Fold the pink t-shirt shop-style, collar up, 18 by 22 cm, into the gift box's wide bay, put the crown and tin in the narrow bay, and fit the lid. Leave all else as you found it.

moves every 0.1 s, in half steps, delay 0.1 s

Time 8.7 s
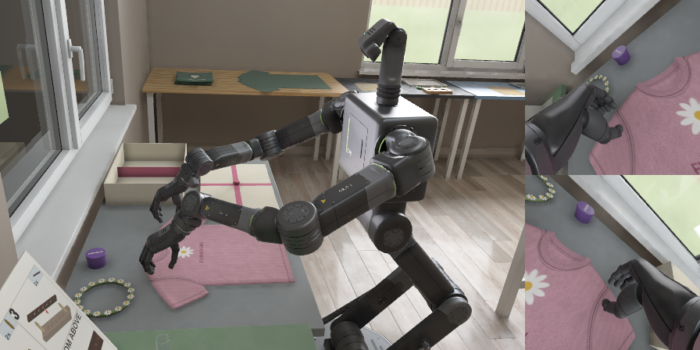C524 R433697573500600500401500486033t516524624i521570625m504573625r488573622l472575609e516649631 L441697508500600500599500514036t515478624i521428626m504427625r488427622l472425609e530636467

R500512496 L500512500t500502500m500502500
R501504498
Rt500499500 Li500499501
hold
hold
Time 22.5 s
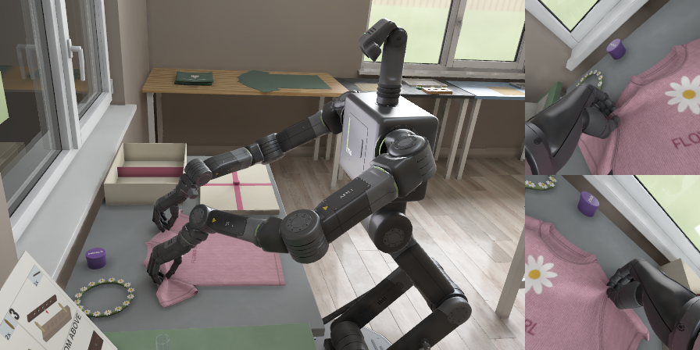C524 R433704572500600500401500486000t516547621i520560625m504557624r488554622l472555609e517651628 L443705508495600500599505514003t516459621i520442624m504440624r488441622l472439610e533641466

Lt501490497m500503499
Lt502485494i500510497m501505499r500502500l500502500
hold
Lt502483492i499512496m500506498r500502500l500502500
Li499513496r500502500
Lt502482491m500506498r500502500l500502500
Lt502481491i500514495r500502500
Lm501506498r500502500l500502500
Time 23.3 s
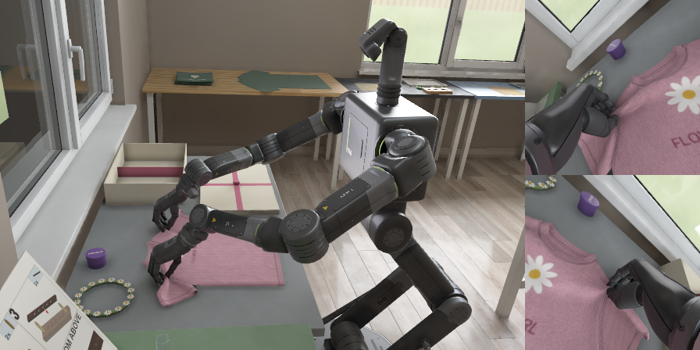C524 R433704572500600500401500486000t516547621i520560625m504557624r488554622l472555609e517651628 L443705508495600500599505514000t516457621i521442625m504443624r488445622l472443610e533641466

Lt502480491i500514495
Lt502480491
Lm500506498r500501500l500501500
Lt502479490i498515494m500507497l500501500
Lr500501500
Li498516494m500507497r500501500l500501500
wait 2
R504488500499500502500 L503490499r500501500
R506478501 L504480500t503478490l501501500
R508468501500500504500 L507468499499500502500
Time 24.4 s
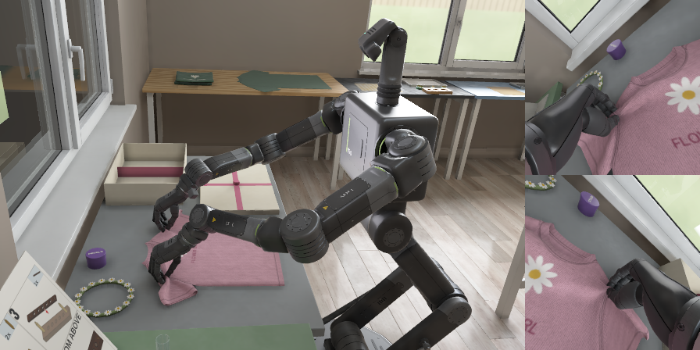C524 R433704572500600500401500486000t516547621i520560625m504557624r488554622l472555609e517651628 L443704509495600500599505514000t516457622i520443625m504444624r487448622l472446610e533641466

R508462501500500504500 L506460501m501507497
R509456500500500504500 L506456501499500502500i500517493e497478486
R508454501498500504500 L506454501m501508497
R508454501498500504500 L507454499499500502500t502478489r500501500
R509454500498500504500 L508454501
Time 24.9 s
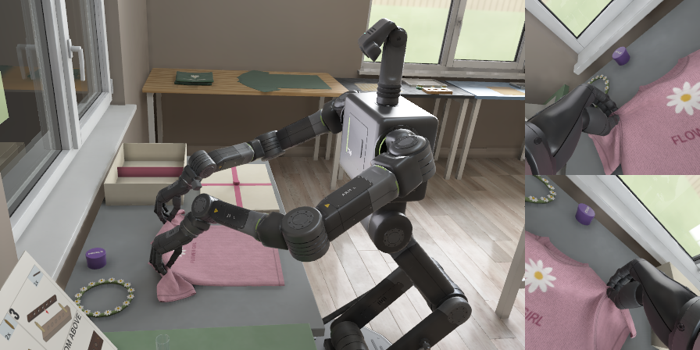C524 R434695572496600500401496486000t516547621i520560625m504557624r488554622l472555609e517649632 L444695508494600499599506514000t517457622i522443625m504444625r487449622l473447610e533637462

R510452498500500504500 L509452500499500502500l500501500
R509450500499500506500 L509448500500500504500
R512448498499500506500 L510448498499500506500
R512446498499500506500 L512446498499500506500
R514444497499500506500 L511444496498500506500e501476483
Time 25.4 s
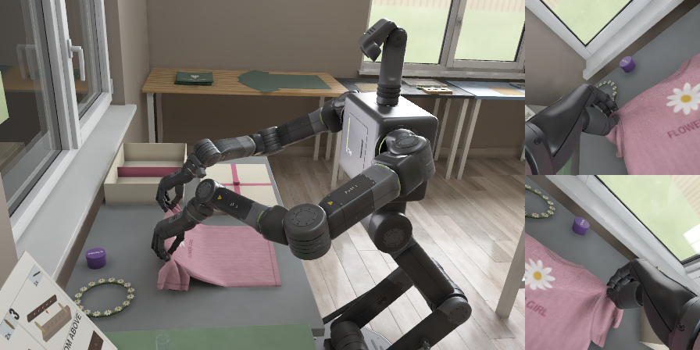C524 R436684572492600499401492486000t516547621i520560625m504557624r488554622l472555609e516646636 L446684508491600499599509514000t517457622i523443625m504444625r487449622l473448610e534633458

R514440497499500506500 L512440497499500506500e501472483
R514438497499500506500 L512440497
R512438497499500506500 L513438495500500504500
R513438495 L513438495498500506500
R513436495498500506500 L513436495498500506500
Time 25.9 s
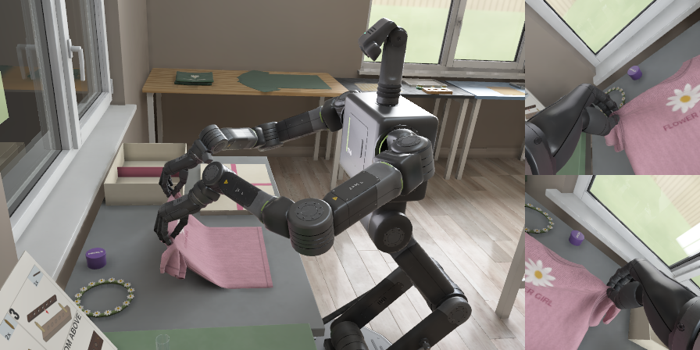C524 R439670572487599498402486486000t516547621i520560625m504557624r488554622l472555609e515642639 L448670507486599498598514514000t517457622i523443625m504444625r487449622l473448610e534627454

R515436496499500506500e491486500 L513436495499500506500
R513438495499500506500e492488499 L513438495500500504500
R512438492499500506500 L512438492499500506500
R512438492499500506500 L509438493
R512440492499500506500 L509440493499500506500e502470490
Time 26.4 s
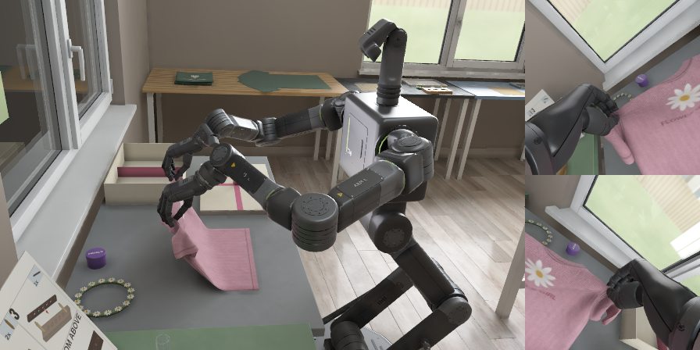C524 R441655570481598498403481486000t516547621i520560625m504557624r488554622l472555609e513638639 L451655506481598497597519514000t517457622i523443625m504444625r487449622l473448610e535622450

R509440493498500506500 L509440493
R508442492498500506500 L508442492498500506500
R507446494500500504500 L505446493498500506500
R503448493500500504500 L502448494
R500446491500500504500e487482485 L500446491500500504500
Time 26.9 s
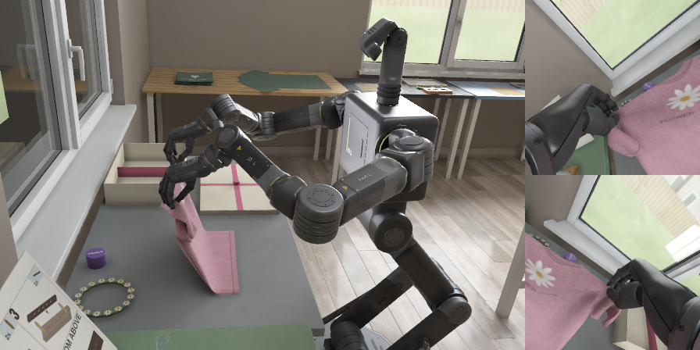C524 R443641568477597497404477486000t516547621i520560626m504557624r488554622l472555609e510632638 L452641504477597496596524514000t517457622i523443625m504444625r487449622l473448610e536616448

R494446489498500504500e486482481 L494446489500500504500
R490446489498500504500 L490448487500500504500
R486446487500500504500 L484444487500500504500
R482448486500500504500 L482448486498500504500
R480448487500500504500 L480446487498500504500
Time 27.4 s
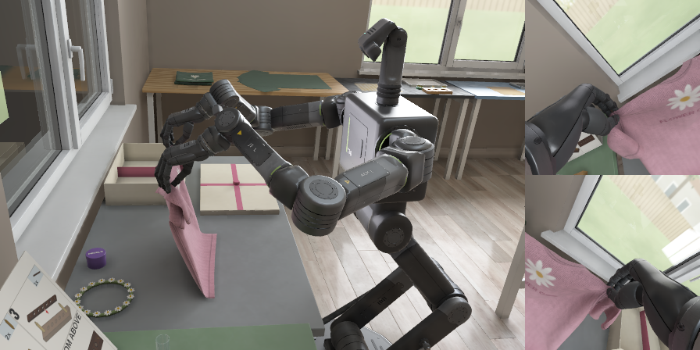C524 R440627565473596497405473486000t516547621i520560626m504557624r488554622l472555609e506625633 L449627501473596497595527514000t517457622i523443625m504444625r487449622l473448610e535609448

R478448486498500506500 L480448487498500504500e492472508
R478448486499500506500 L478448486500500504500e496472505
R478452486 L478452486499500506500
R478454486500500504500 L476454485
R478458486498500504500 L478458486498500504500
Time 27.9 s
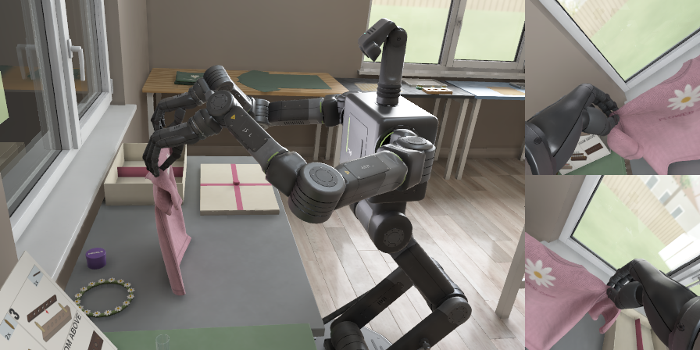C524 R434616562470595496406470487000t516547621i520560626m504557624r488554622l472555609e503618628 L444617498470595496594530514000t517457622i523443625m504444625r487449622l473448610e534604449

R480460487498500506500e492460488 L479460489498500504500
R482464490 L482464490499500506500
R485468494499500506500 L486468492
R490474493 L491474492500500504500
R495484496 L495484496
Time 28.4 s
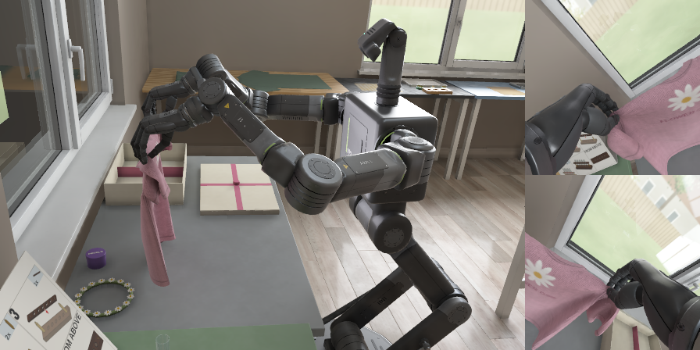C524 R429608559467594495407467487000t516547621i520560626m504557624r488554622l472555609e501610624 L438608495467594495593533514000t516457622i523443625m504444625r487449622l473448610e532601451

Rr500499500 L498492499499500502500
hold
hold
hold
hold
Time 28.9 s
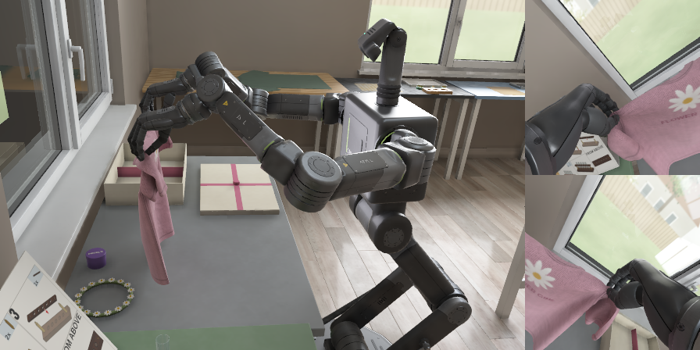C524 R428606558466594495407466487000t516547621i520560626m504557624r488553622l472555609e501609623 L437606494466594495593534513000t516457622i523443625m504444625r487449622l473448610e532600452

hold
R504498502 L504498502
hold
hold
hold
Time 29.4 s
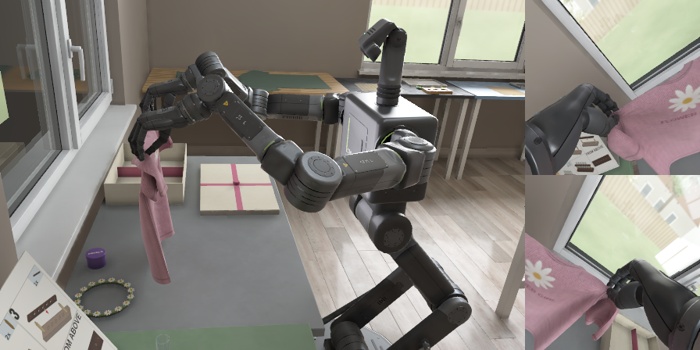C524 R428606558466594495407466487000t516547621i520560626m504557624r488553622l472555609e501609624 L437606494466594495593534513000t516457622i523443625m504444625r487449622l473448610e532600452

hold
hold
hold
hold
hold
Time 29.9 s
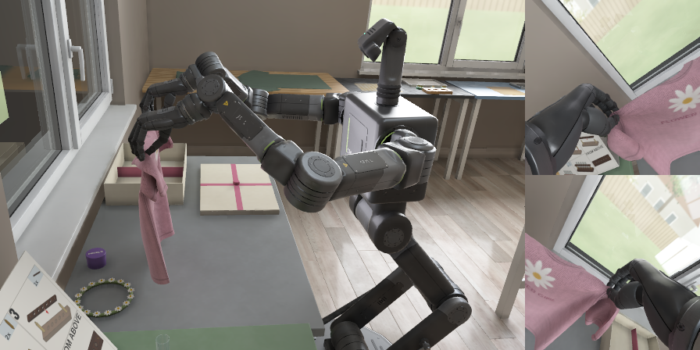C524 R428606558466594495407466487000t516547621i520560626m504557624r488553622l472555609e501609624 L437606494466594495593534513000t516457622i523443625m504444625r487449622l473448610e532600452

hold
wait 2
R497502501501500498500 L497502501501500498500
R489508500500500496500 L492506499500500496500
R483512499500500496500 L484512497500500496500
R478516499500500496500 L479516498500500496500
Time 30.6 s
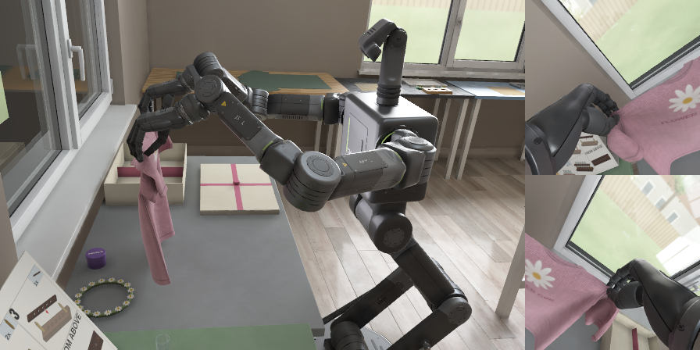C524 R427607558468595495406468487000t516547621i520560626m504557624r488553622l472555609e501609623 L436607494468595495594533513000t516457622i523443625m504444625r487449622l473448610e532600452

R479518498502500496500 L479518498502500496500
R481518498502500496500 L482518496502500494500
R487518499500500496500 L486518496
R493518501500500496500 L492518499500500496500
R501520503500500496500 L500520500500500496500
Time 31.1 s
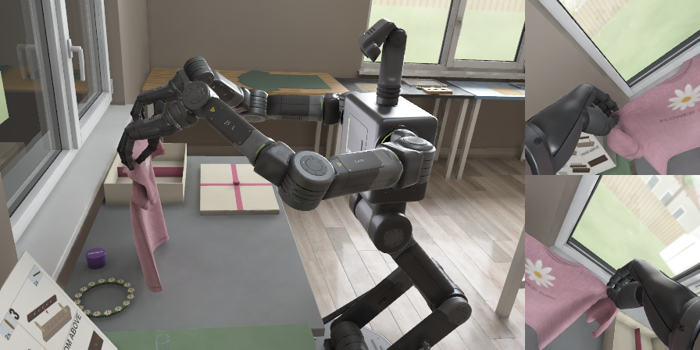C524 R422612558472596496405471487000t516547621i520560626m504557624r488553622l472555609e501609620 L431612493471596496595529514000t516457622i523443625m504444625r487449622l473448610e529601456

R508518501502500496500 L510518502500500496500
R518520504502500496500 L520520504500500496500
R527520503501500494500 L528520506500500496500e507504488
R536522507501500494500 L535522504501500494500
R540520509501500494500e504524515 L539520506
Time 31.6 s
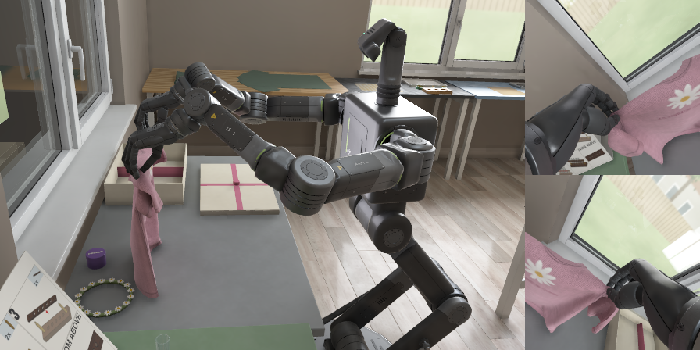C524 R425618558476597497404476486000t516547621i520560626m504557624r488553622l472555609e501612621 L434618494476597496596525514000t516457622i523443625m504444625r487449622l473448610e530603454

R544522508 L545522507502500494500
R547522507500500496500 L547522507502500494500
R549524508501500494500 L549524508501500494500
R549526508 L549526508501500494500
R546528509502500494500 L547526507501500494500
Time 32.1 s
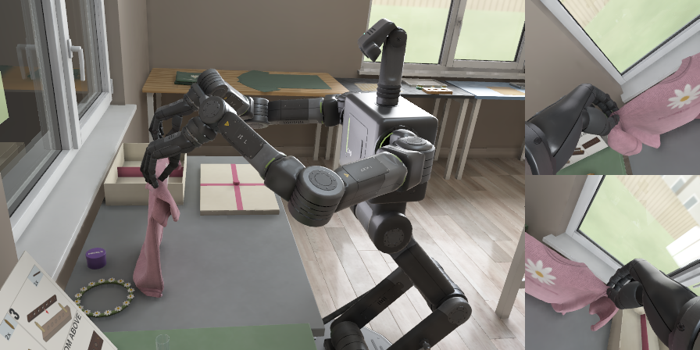C524 R436624560480598497403480486000t516547621i520560626m504557624r488553622l472555609e503617627 L445624495480598497597520514000t516457622i523443625m504444625r487449622l473448610e534606449

R544526508502500494500 L544526508
R542528508501500494500 L542528508500500496500
R542530508500500496500 L542530508500500496500e516508483
R542534508500500496500 L543532506500500496500
R542536508 L545536507502500496500
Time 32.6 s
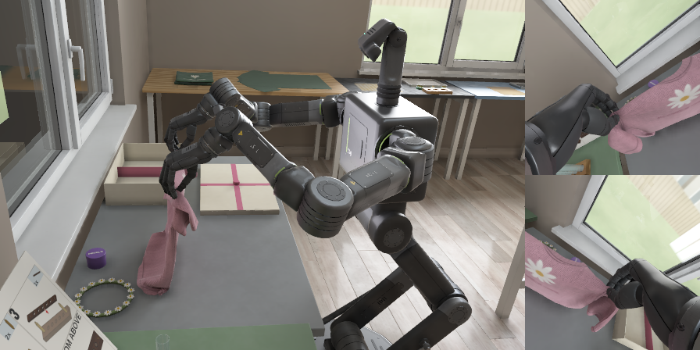C524 R447632561484599498402483486000t516547621i520560626m504557624r488553622l472555609e505622632 L456632497483599497598517514000t516457622i523443625m504444625r487449622l473448610e538610444

R545538507502500496500e513530515 L545540507502500496500
R547540507502500496500e515532515 L546540509500500496500
R547542507500500496500e515532515 L547542507500500496500
R548544510500500496500 L549544508501500494500
R547544507502500496500 L547544507
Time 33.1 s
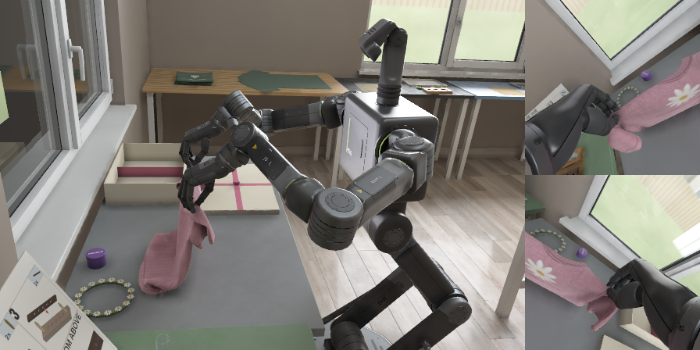C524 R458642563486599498402486486000t516547621i520560626m504557624r488553622l472555609e508629636 L467642498486599498598514514000t516457622i523443625m504444625r487449622l473448610e543614440

R547542507502500496500e515514522 L546542509502500496500
R547544507500500496500e513504525 L546542509502500496500
R544542508500500496500e513504525 L545542507500500496500
R544542508500500496500 L543542506500500496500
R542540508502500496500 L542540508500500496500
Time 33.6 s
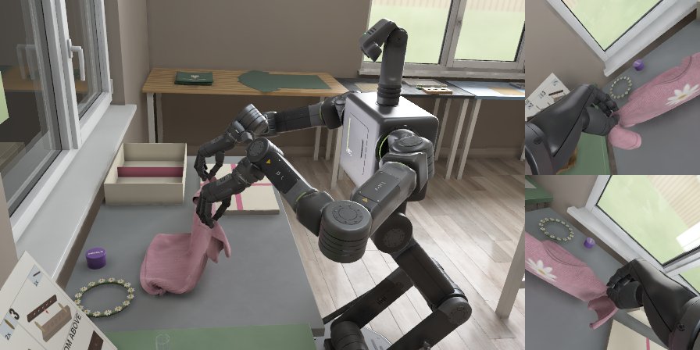C524 R469653564489599498402489486000t516547621i520560626m504557624r488553622l472555609e512633642 L478653500490599498598510514000t516457622i523443625m504444625r487449622l473448610e548619437

R539538506502500496500 L539536506502500496500
R537536505502500496500 L536536507
R533530505500500496500 L533532505500500496500
R530528506500500496500 L530528506500500496500
R525524507500500496500 L526524505500500496500
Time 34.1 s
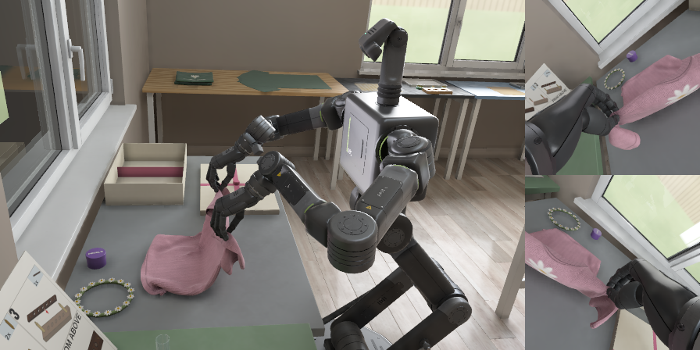C524 R478662566493600499401493486000t516547621i520560626m504557624r488553622l472555609e516638645 L487662501493600499599507514000t516457622i523443625m504444625r487449622l473448610e552624435

R523520503502500496500 L523520503
R514510502 L514510502501500498500
hold
hold
hold
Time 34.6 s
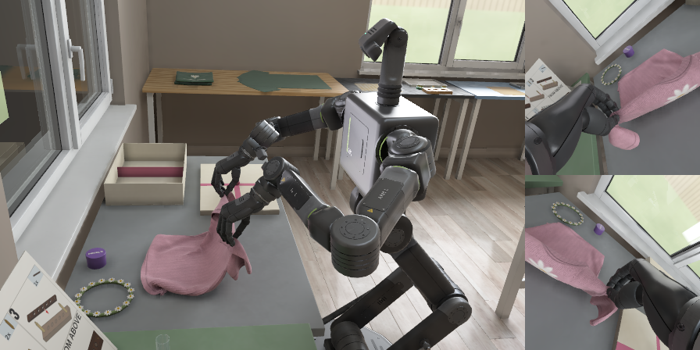C524 R481666566495600500401495486000t516547621i520560626m504557624r488553622l472555609e517640646 L490666501495600500599505514000t516457622i523443625m504444625r487449622l473448610e553626435

hold
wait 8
R506500502499488502500 L508500501499512502500
R512504503497478503500 L513504501501522503500
R515508505497472503500 L517508501500528504500
R518508504497472503500 L517508501502528505500
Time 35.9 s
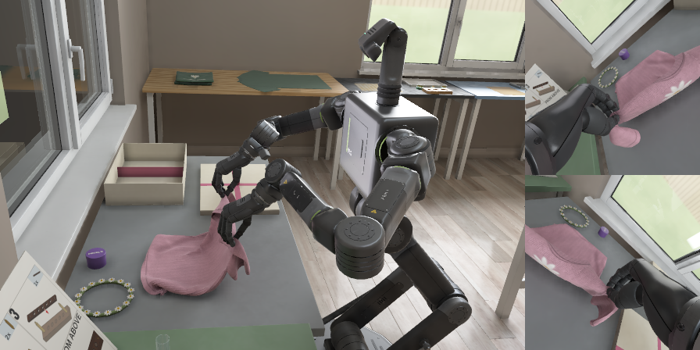C524 R483667567493600498403493475000t516547621i520560626m504557624r488553622l472555609e520639651 L492667502493600500600507503000t516457622i523443625m504444625r487449622l473448610e557625432

R517508505498472504500 L519510502502528505500e536490478
R519510506498472504500 L521510502501528503500
R522512505498472504500 L521510502501528503500
R524512506497470503500 L523512503500528504500
R524512506497472503500 L523512501502528505500
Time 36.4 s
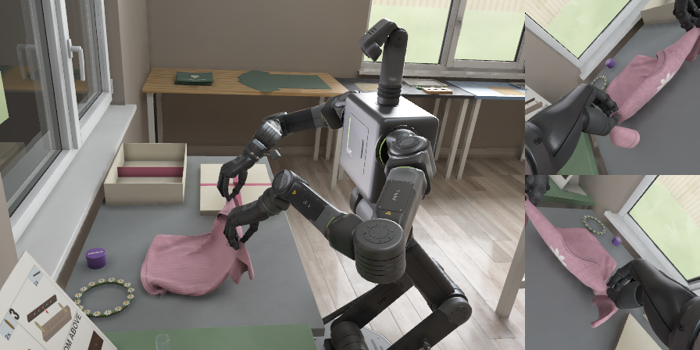C524 R487670567492600495411490455000t516547621i520560626m504557624r488553622l472555609e524638658 L496670502491600503598510481000t517457622i523443625m504444625r487449622l473448610e564624428

R521512507497472503500 L523512501502528505500
R522512505497472503500 L523512501503528503500
R522512505497472503500 L523512503501528503500
R522512505498472504500 L521510502501528503500
R519512506498472504500 L519510502500528504500
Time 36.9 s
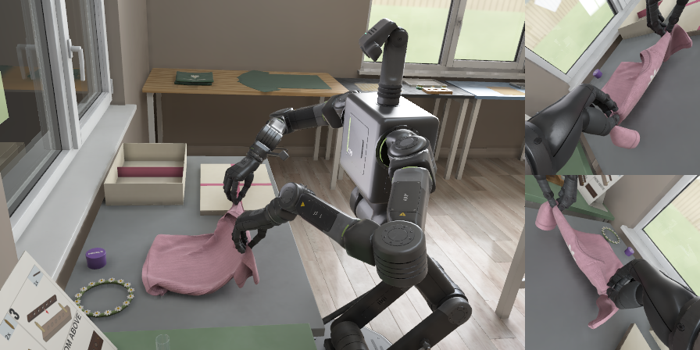C524 R492673568491599490425487435000t516547621i520560626m504557624r488553622l472555609e530636666 L501673503488599507590513459000t517457622i523443625m504444625r487449622l473448610e572622424

R515510505497472503500 L517510501502528505500
R515510505497472503500 L515510500503528503500
R513508506497472503500 L513508499501530503500t502478489
R511506505498474504500 L511506500501528503500
R506500502499482502500 L506502501501518503500
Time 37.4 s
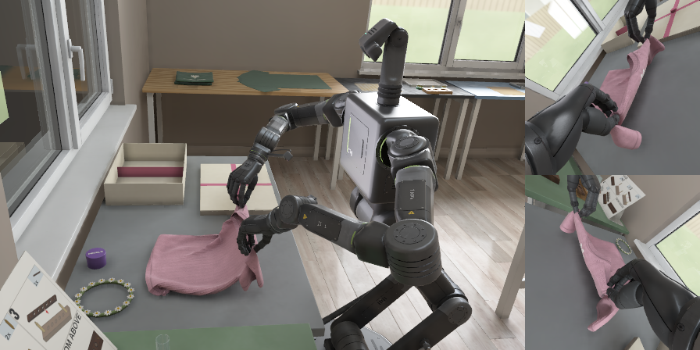C524 R495676569490599486443483419000t516547621i520560626m504557624r488553622l472555609e534633671 L505676503487599511577516438000t517457622i523443625m504444625r487449622l473448610e577620422

R502500501
hold
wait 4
R500500500 L500500500
hold
hold
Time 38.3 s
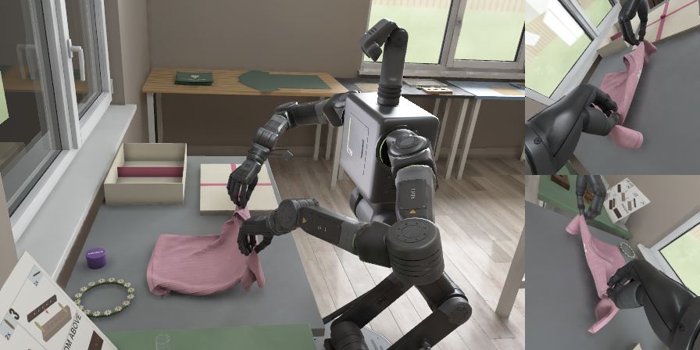C524 R496676569491599486448483416000t516547621i520560626m504557624r488553622l472555609e535632672 L505676503487598512573518434000t517457622i523443625m504444625r487449622l473448610e578619422

L500498500
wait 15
R504504500497498503500 L506504502501502503500
R511508500494496504500 L511508505504504506500
R517514501492494503500 L515514506506506507500
R518516499492494503500 L517516507507506505500
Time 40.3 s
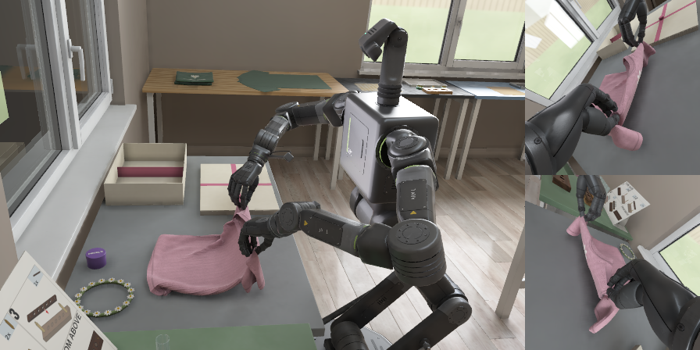C524 R497677569489598483449480416000t516547621i520560626m504557624r488553622l472555609e536632672 L506677504485598514572520433000t517457622i523443625m504444625r487449622l473448610e579619422

R519520497492494503500 L518520508507504505500
R521522496494494504500 L520522509507504505500
R522522499494494504500 L520522509506506507500
R522522499491496505500 L520522509504506506500
R522522501491496505500 L521522507504504506500
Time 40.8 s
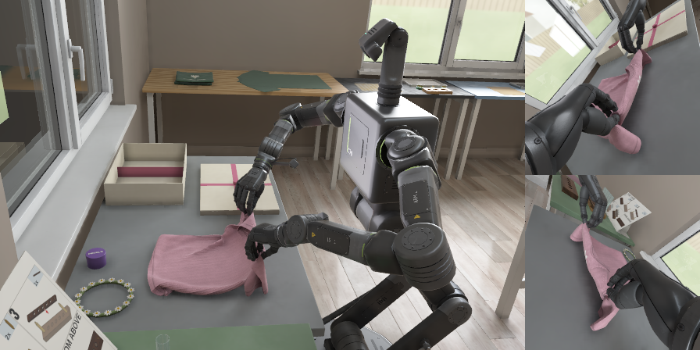C524 R502683568487596477454474415000t516547621i520560626m504557624r488553622l472555609e540634674 L510683506481596519567527431000t517457622i523443625m504444625r487449622l473448610e583621421

R522524501492496503500 L521522507507504505500
R521522502495496502500 L520522504505504504500
R522524505 L519524502
R521524507 L522524501502500501500
R521526507 L522526501
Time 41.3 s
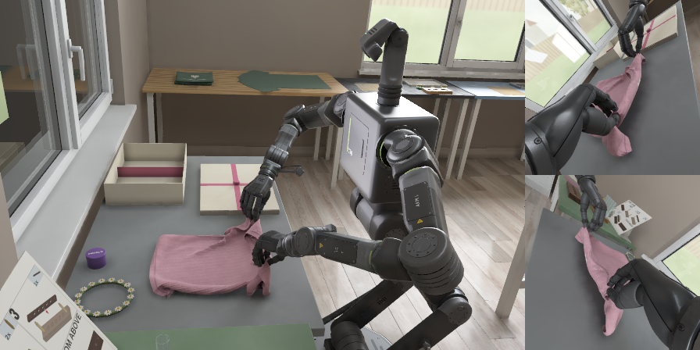C524 R507688568486595472457469415000t516547621i520560626m504557624r488553622l472555609e545637676 L515688507478595523565531431000t517457622i523443625m504444625r487449622l473448610e586624421

R521528507497500501500 L523528501502500501500
R521528507 L522528499
R520528509 L522526499
R520526509 L520526498501500503500
R518524508499500502500 L520524498
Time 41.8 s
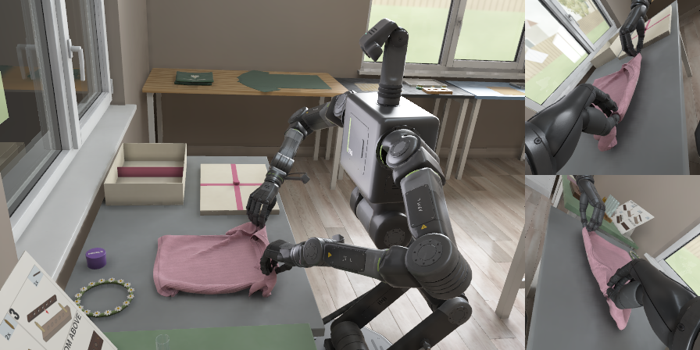C524 R512695570485594471457467416000t516547621i520560626m504557624r488553622l472555609e550640678 L521695507478595524565533431000t517457622i523443625m504444625r487449622l473448610e590627421

R517522507 L519522497
R512518507497500501500 L514518497502500501500
R510514507 L512516498
R506508502
R502504501
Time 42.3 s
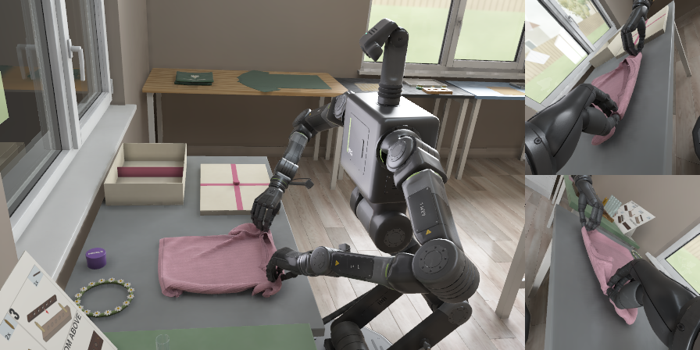C524 R516700571484594470458466416000t516547621i520560626m504557624r488553622l472555609e555642678 L525700506477594525564534431000t517457622i523443625m504444625r487449622l473448610e594630422

hold
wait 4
L497500501
R497498501
hold
hold
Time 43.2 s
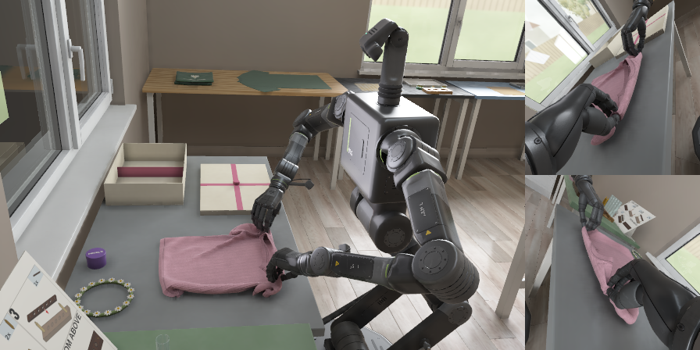C524 R516700572484594470458466416000t516547621i520560626m504557624r488553622l472555609e555642678 L525700506477594525564534431000t517457622i523443625m504444625r487449622l473448610e594630422

R498500499
hold
R500500500t502517492i500484494m501495498r500501500 Lt502480491i497515494m500507497l500499500
Rt500506497i500489496m501497499r500502500l500502500 Lt500490497i497509497m500504499r500497500l499496500
Rt499491502i500497499m500502501r500506500l500506500 L500498500t499505501i498500499m500498500r500493500l501494500
R500498500t498486503i499500500m500503501r500507500l500506500 Lt499510502i500498500m500496500l500492500
Rt498486503m500504501l500505500 Lt499511502i500497500m500496500r500493500
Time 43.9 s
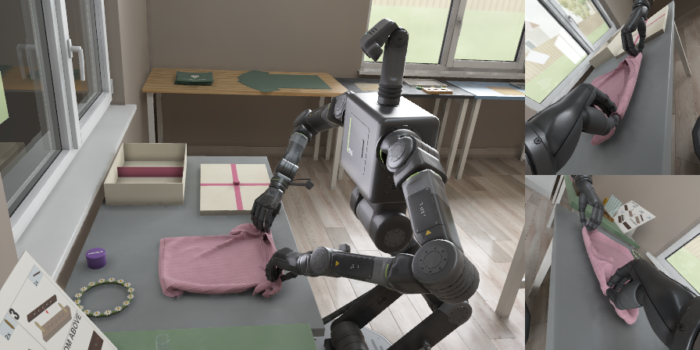C524 R516700571484594470458466416003t516541623i521558625m504558625r488558622l472560609e555642678 L525700506477594525564534431004t516461623i521442625m504442625r487444622l473442609e594630422

Rm500502501 L500500500l499495500
R500498500t500495500i500504500m500503500r500503500l500504500 Lt500505500i500496500m500496500r500494500l500495500
R502498501 L502498501m500497500
Lt500501500
Rm500501500
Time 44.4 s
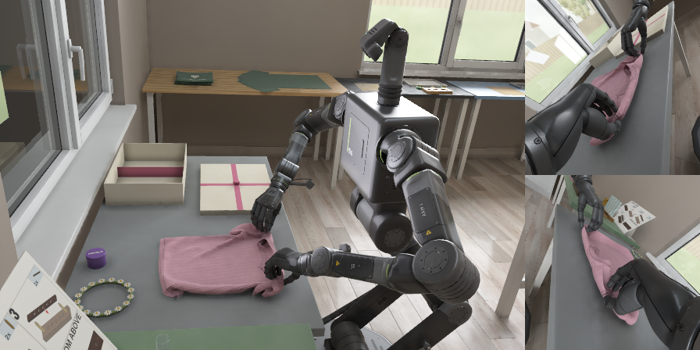C524 R516700572484594470458466416017t515531624i521563625m504562625r488563622l472565609e555642679 L525700506477594525564534431017t515469624i521437625m504437625r487437622l473435609e595630422

Rt500497500i500503500m500503500r500503500l500503500 Lt500503500i500497500m500497500r500497500l500497500
R500500500m500503500 L500500500
R502500501t500495500i500505500m500505500r500506500l500505500 L502498501t500505500i500495500m500495500r500495500l500495500
R502498501m500504500
R502498501t500495500i500504500m500505500r500505500l500505500 L502498501t500504500i500496500m500496500r500496500l500495500
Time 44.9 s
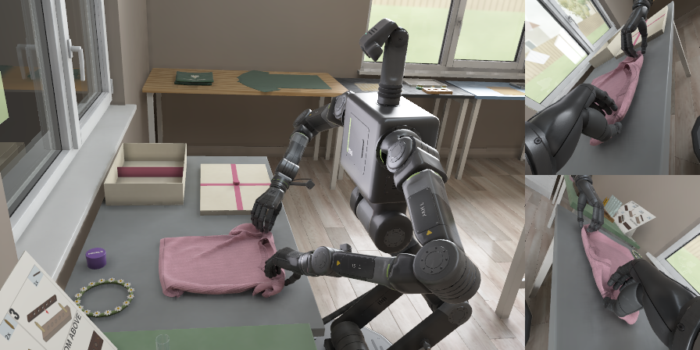C524 R516700572484594470458466416025t515527624i521567625m504567625r488567622l472569609e555642679 L526700506477594525564534431025t515473624i521433625m504433625r487433622l473431610e595630422

R502498501t500496500i500504500m500504500l500504500 L503498499t500504500i500496500m500496500r500496500l500496500
R504498502t500495500i500505500m500505500r500504500l500505500 L504498500t500505500i500496500m500496500r500496500l500496500
R504496502t500496500m500504500r500504500l500504500 L504498500t500505500i500496500m500496500r500496500l500496500
R506494502t500496500i500504500m500504500r500504500l500504500 L506496502t500504500i500496500m500496500r500496500l500496500
R506492502 L506492501
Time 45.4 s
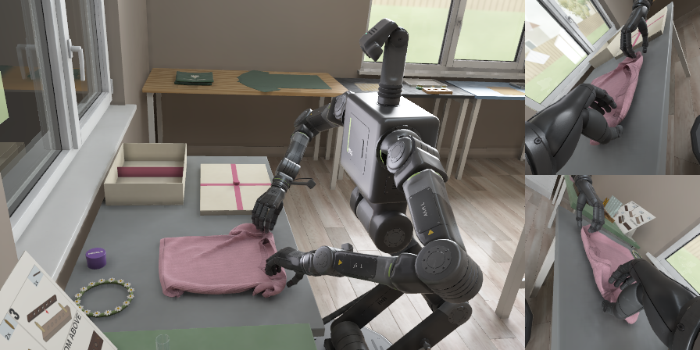C524 R517700572484594470458466416037t515521624i521573625m504573625r488574622l472576609e556641679 L527700506477594525564534431037t515479624i521427625m504427625r487426622l473425610e596630422

R507488503t500497500i500502500m500502500r500502500l500502500 L507486499t500503500i500497500m500497500r500497500l500497500
R507484503 L508482497
R504478506 L506478496i500499500r500499500
R499474508503500499500 L501476494497500497500
R493470510505500498500 L498470490495500496500
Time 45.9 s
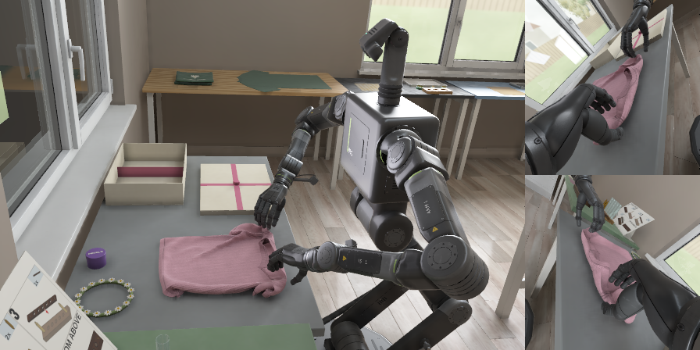C524 R519696573484594470458466416043t514518624i521576625m504576625r488576622l472578609e557639680 L529696506477594525564534431044t514483624i521424625m504424626r487423622l473421610e598627421

R493466510506500496500 L495464487495500496500
R492460514506500496500 L496460485495500496500
R491456516506500496500 L495458482495500496500
R489458515505500498500 L495458482495500496500
R490460513505500498500 L495460482495500496500
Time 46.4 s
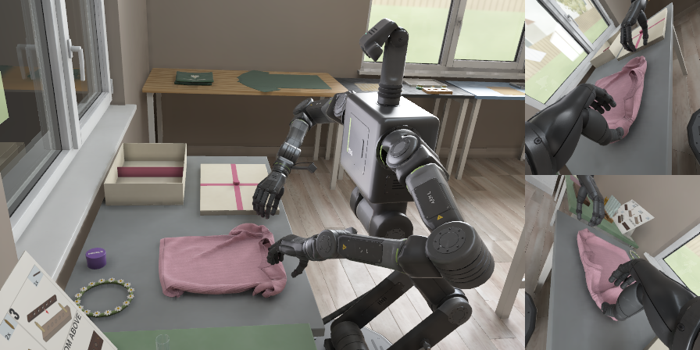C524 R517687576487596475457471414043t514518624i521576625m504576625r488576622l472578609e554632683 L528687502480596521565529430044t514483624i521424625m504423626r487423622l473421610e597619419

R490466513506500496500 L495464487495500496500
R492470509506500496500 L494470489495500496500
R492480508 L497480492497500497500
L497490497
R497496501 L498496499
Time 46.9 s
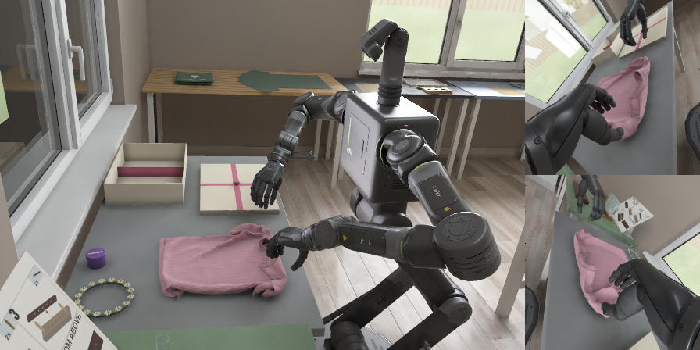C524 R516680579489597478456476413043t514518624i521576625m504576625r488576622l472578609e553626684 L527680499483597518566524429044t514483624i521424625m504423626r487423622l473421610e599613418

hold
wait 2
R499498497499500497500
R501498494494504493500
R500496489490508487500
R499492482484512478500
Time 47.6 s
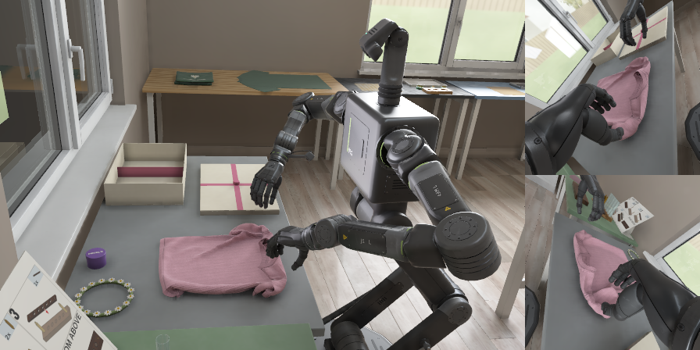C524 R516680578491597476454475415043t514518624i521576625m504576625r488576622l472578609e553626684 L527680499483597518566524429044t514483624i521424625m504423626r487423622l473421610e599613418

R499488473479516469500
R497482466471520461500e486508492
R495478461467524455500e484510491
R491470457462528446500e481510488
R486460452457530438500e480516485
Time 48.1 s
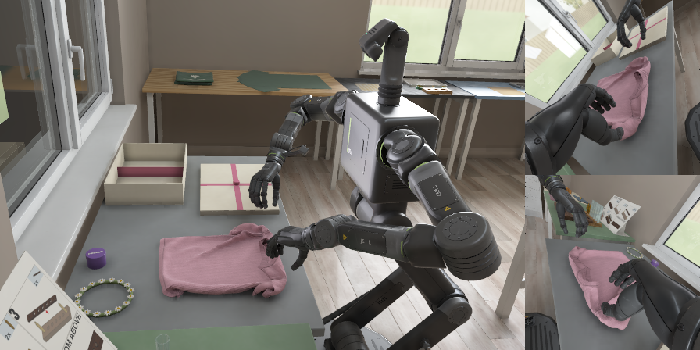C524 R516676571511590458437474427043t514518624i521576625m504576625r488576622l472578609e550628682 L527680499483597518566524429044t514483624i521424625m504423626r487423622l473421610e599613418

R477450448452534429500e477516483
R466442448448538423500e474518480
R454436451445538415500e473518477
R439428456440540408500e472520475
R423422462436542402500e470520474
